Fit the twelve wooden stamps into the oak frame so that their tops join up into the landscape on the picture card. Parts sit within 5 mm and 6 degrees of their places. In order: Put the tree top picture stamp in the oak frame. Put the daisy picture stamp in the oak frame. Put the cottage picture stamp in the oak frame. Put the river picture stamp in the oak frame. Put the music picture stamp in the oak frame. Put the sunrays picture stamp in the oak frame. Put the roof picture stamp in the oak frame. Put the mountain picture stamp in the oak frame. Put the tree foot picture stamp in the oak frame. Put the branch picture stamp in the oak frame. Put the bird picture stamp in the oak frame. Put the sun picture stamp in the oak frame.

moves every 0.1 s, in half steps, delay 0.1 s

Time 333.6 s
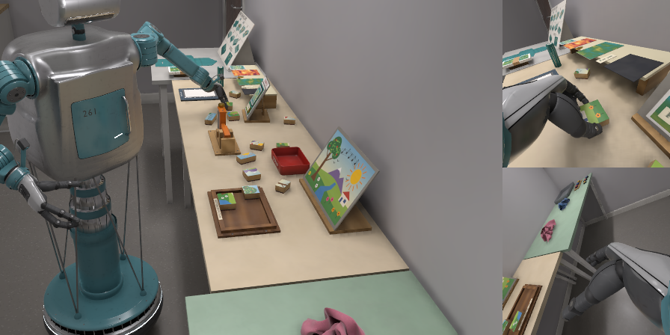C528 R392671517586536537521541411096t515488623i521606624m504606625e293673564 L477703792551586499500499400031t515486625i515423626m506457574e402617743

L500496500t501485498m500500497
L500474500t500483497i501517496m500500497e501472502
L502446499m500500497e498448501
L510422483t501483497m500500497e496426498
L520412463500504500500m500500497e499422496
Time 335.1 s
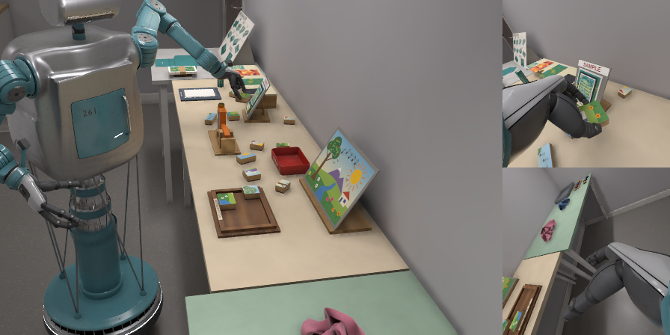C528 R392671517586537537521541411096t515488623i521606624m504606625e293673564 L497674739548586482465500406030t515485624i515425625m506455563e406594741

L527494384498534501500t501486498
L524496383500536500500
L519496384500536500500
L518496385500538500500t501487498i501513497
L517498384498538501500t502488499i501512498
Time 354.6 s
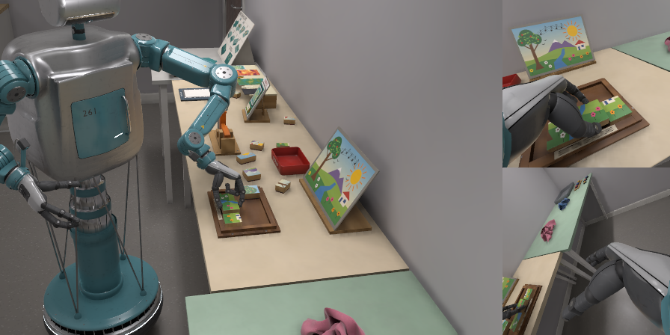C528 R392671517586537537521541411096t515488623i521606624m504606625e293673564 L491699564511585449402501480029t515484624i516424625m506455563e481630647

L497510500
L497510500
L497510500e497518502
L497506500e496518505
hold
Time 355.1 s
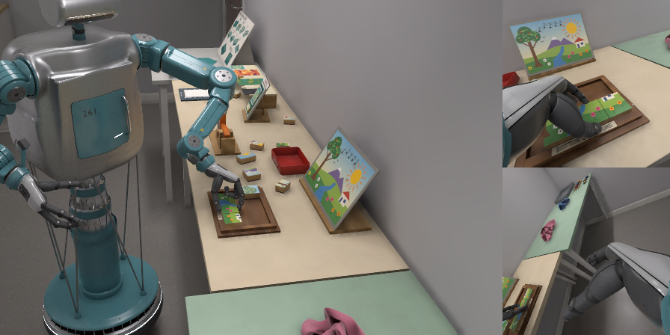C528 R392671517585537537521541411096t515488623i521606624m504606625e293673564 L491701564511585449402500480029t515484624i516424625m506455563e481633647

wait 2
L500502500t500492499i500508499
Lt500501500i500501500
Li500499500
Lt500502500i500499500
L500500500t500502500i500498500
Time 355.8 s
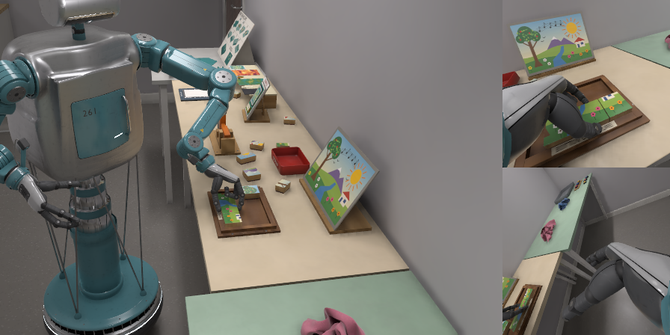C528 R392671517586536537521541411096t515488623i521606624m504606625e293673564 L491701564511585449402501480032t515485624i515422625m506455563e480634647

Lt500503500i500498500
Lt500503500i500497500
Lt500502500m500500502
Lm500501506
Lm500500506
L500494500m500500506
L500484500m500500505
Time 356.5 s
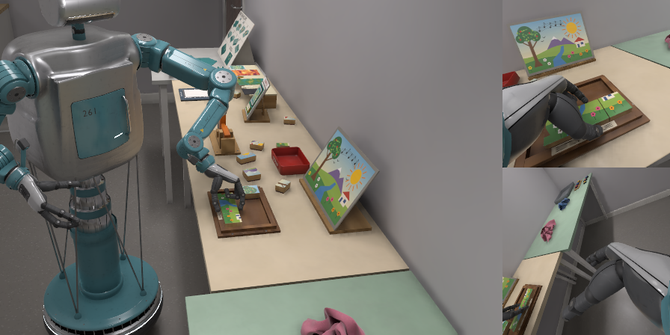C528 R392671517586536537521541411096t515488623i521606624m504606625e293673564 L491701564511585449402501480036t515489624i515419625m506456569e480634647

L501468502m500501505
L505452504
L521442519500504500500t500495500i500504500
L543438543501508502500e525450561
L561446567501510502500t500498500i500502500e523448589
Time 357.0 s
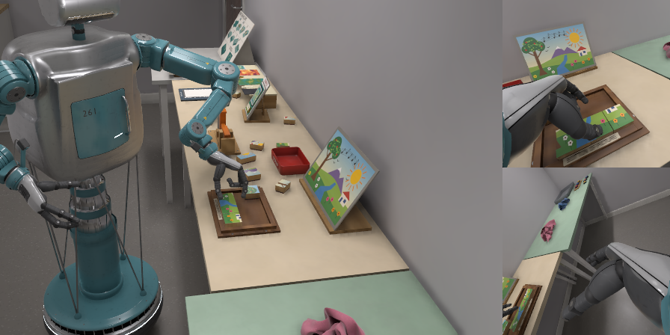C528 R392671517586536537521541411096t515488623i521606624m504606625e293673564 L494690567510585449402501482033t515487624i515420625m506457574e483629651

L570460582500510500500t500498500i500502500e515458608
L571472594500510500500t500492499i500508499m500500498e503468616
L566480600500510500500t500499500i500502500m500499500e493474619
L559486605500510500500t500493499i500507499m500500499e482480617
L553488610500510500500t500503501i500496501m500500501e471486616
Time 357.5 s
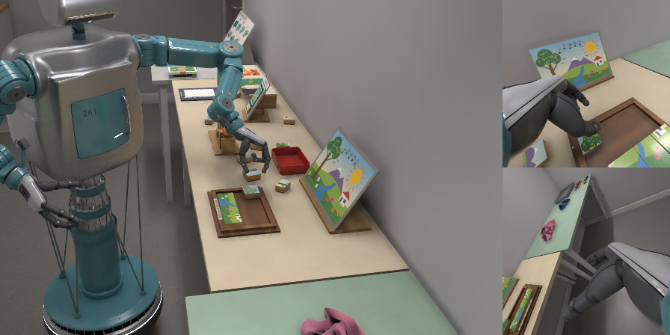C528 R392671517586536537521541411096t515488623i521606624m504606625e293673564 L512681591505585448400500491025t515481624i515426625m506456573e485618680

L547490612500508500500e463484609
L541494614500508500500
L533496617501508502500
L527496619501508502500
L520496619500506500500
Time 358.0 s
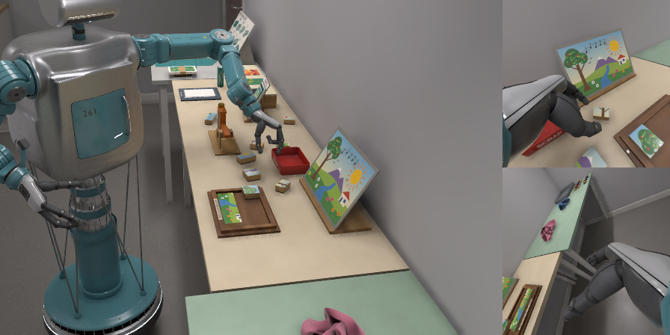C528 R392671517586536537521541411096t515488623i521606624m504606625e293673564 L523679622500586448400500499028t515483625i515423626m506457574e475615709

L516498620500506500500
L509498620500506500500
L503500616500506500500
L497500614500506500500e435498550
L493500612502506499500e433494541
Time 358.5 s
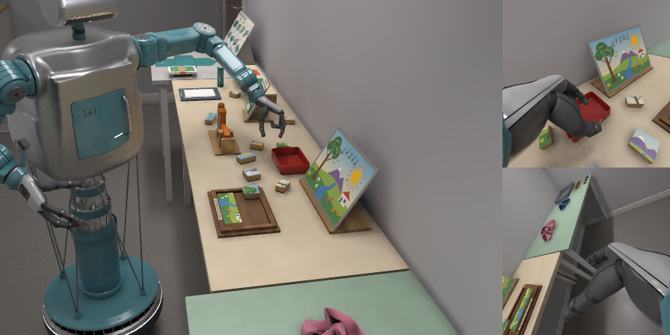C528 R392671517586536537521541411096t515488623i521606624m504606625e293673564 L525678654497585448400500505029t515483625i515423626m506457574e456613728

L487500608502506499500e437492536
L483502606501506502500e442496530
L479500607501504502500e438504528
L472502607501504502500e432522525
L465504608500506500500
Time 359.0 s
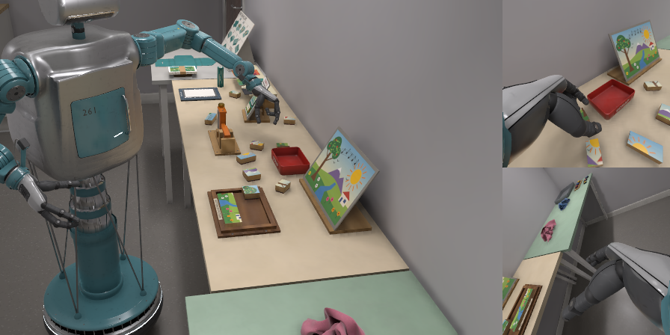C528 R392671517586536537521541411096t515488623i521606624m504606625e293673564 L521678683495586449400500509029t515483625i515423626m506457574e439613738

L460504608500506500500
L454504610500506500500
L447504611500506500500
L442506607
L438506602501504502500
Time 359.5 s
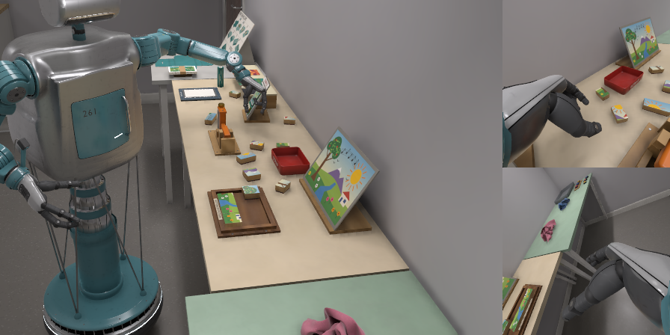C528 R392671517586537537521541411096t515488623i521606624m504606625e293673564 L508679713493585448401500513029t515483625i515423626m506457574e420622742

L434508600501506502500
L428510598
L424512593500504500500
L419514589
L415518584501502502500
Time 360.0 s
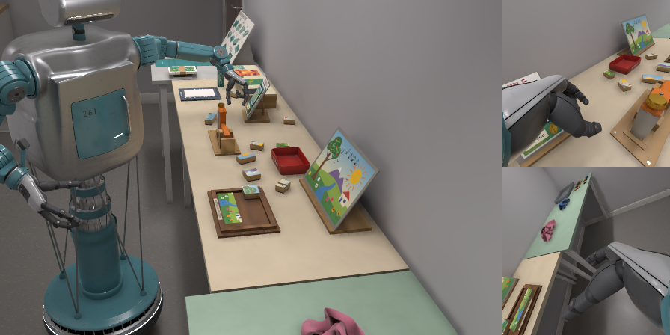C528 R392671517586536537521541411096t515488623i521606624m504606625e293673564 L489682739491585449401500517029t515483625i515423626m506457574e407627742

L411522578501502502500
L416528564501504502500
L424536548
L442540530
L462540513
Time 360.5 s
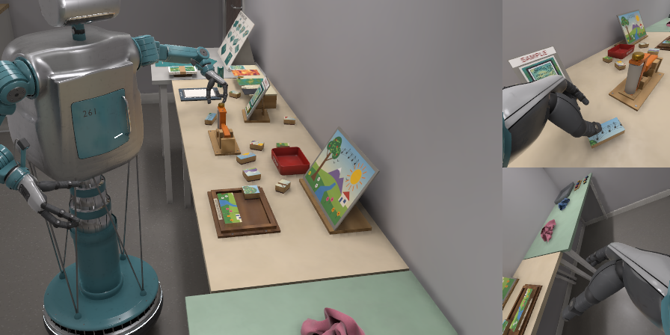C528 R392671517586536537521541411096t515488623i521606624m504606625e293673564 L467689756490586449402500519029t515483625i515423626m506457574e400631740

L482532503
L494516499
hold
hold
L500500500
L499504496
